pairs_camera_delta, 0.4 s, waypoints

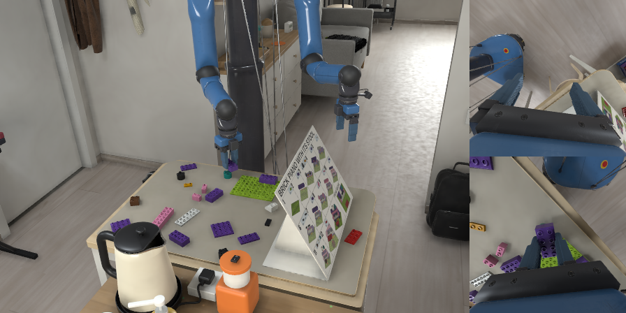R -18 26 1734, 5 87 49, 85 -30 44, 30. L 419 -92 1718, 6 87 49, 22 46 -86, 94. Base. Camera 938, -6 -87 -49

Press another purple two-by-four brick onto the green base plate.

R: position x=+72 y=+10 z=-29 rotation rx=-1.9 ry=-28.3 rz=-16.3 grip=-30 | L: position x=+0 y=+0 z=+0 | base forward=+0 left=+0 turn_left=+0.0
